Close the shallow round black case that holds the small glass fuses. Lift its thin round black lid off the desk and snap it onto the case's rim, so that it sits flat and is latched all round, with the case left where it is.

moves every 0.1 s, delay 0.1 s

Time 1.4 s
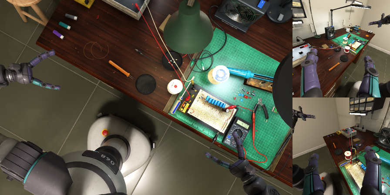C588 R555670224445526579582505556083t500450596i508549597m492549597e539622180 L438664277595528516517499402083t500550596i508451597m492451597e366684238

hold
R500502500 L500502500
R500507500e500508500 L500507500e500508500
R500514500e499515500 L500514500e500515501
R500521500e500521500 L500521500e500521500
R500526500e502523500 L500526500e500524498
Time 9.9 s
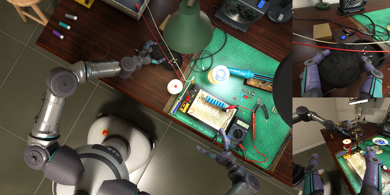C588 R556699225445526579583505556083t500450596i508549597m492549597e539652180 L517733308570552549554507416066t500542596i508474598m492454595e441687270

L523499495500502500500
L521499489500502500500
L518499485500502500500t500479500i500502500m500524502
L513500483500502500500
L508499483
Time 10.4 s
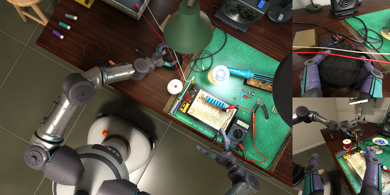C588 R556699224445526579583505556083t500450596i508549597m492549597e539652180 L528733303571552546551506414065t500540596i508476597m492453595e450687265

L505499485500501500500
L502499490500501500500
L500499495t500479499m500526502
hold
hold
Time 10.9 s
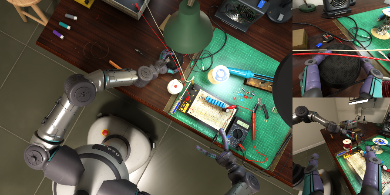C588 R556699225445526579582505556083t500450596i508549597m492549597e539652180 L530732298572552545550506414064t500540596i508477597m492452594e450686265

L500500500
hold
hold
L500501500500500499500
L500503500499500497500
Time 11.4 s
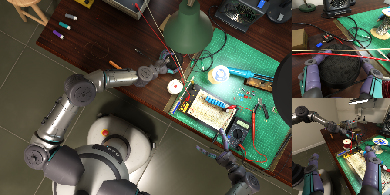C588 R556699224445526579582505556083t500450596i508549597m492549597e539652180 L530732298572552545550506413064t500539596i508476597m492452594e450687265

L500504500
L499505500
L499504500
L499506500
L500508500499500500500
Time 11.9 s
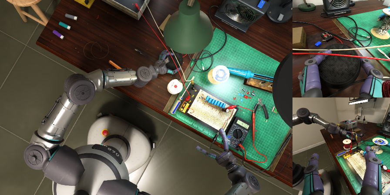C588 R556699224445526579583505556083t500450596i508549597m492549597e539652180 L530734298574550545550504413064t500539596i508476597m492452594e449690266

L500510500
L500511500
L499514500
L499516500
L500501501499500500500
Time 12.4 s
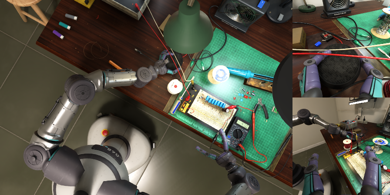C588 R555699224445526579583505556083t500450596i508549597m492549597e539652180 L530735298574549546550506413064t500539596i508476596m492452594e449691266

L501501502500500500500
hold
hold
hold
Lt500479499i500502499
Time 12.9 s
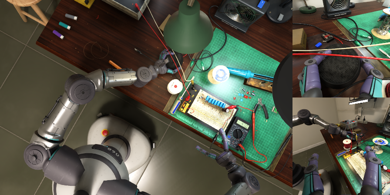C588 R555699224445526579582505556083t500450596i508549597m492549597e539652180 L530734298574548546550506413064t500539596i508476597m492452594e449691266

R500500500
L500501499
L499500499
Lt500482500i500500501m500525503
L500499500t500494503i500490503m500515505
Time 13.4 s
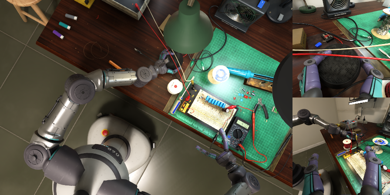C588 R556700225445526579583505556083t500450596i508549597m492549597e539652180 L530734298574548546550506413063t500539596i508477596m492451594e449691267

Lt500506502i500479502m500503504
Lt500509501i500476500m500500503
Lt500508499i500479497m500499502
Lt500508498i500489498m500499501
Lt500503499i500496499
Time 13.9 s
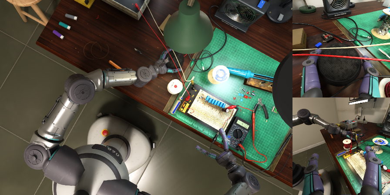C588 R556699225445526579582505556083t500450596i508549597m492549597e539652180 L530734298574549546550506413083t500548597i508452597m492450596e449691266

hold
Lt500499500m500501500
hold
L499499501
hold
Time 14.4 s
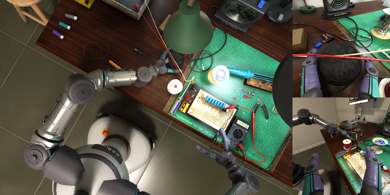C588 R556699225445526579583505556083t500450596i508549597m492549597e539652180 L530734298574549546550506413083t500550596i508451597m492451597e449690267

L499499501
L499499501
L496497499
L490493495
L483487490
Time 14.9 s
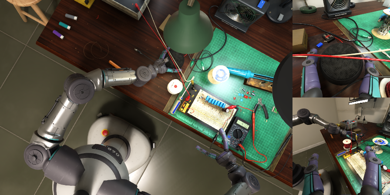C588 R556700225445526579582505556083t500450596i508549597m492549597e539652180 L529733298574549546550506413083t500550596i508451597m492451597e446689268

L476481485
L473476483
L473473484
L475473486
L479475488
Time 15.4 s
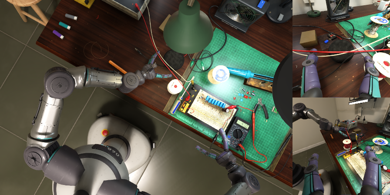C588 R556699225445526579582505556083t500450596i508549597m492549597e539652180 L516721291574548546550506413083t500550596i508451597m492451597e431677271

L485479490
L490484493
L494489496
L497495498
hold
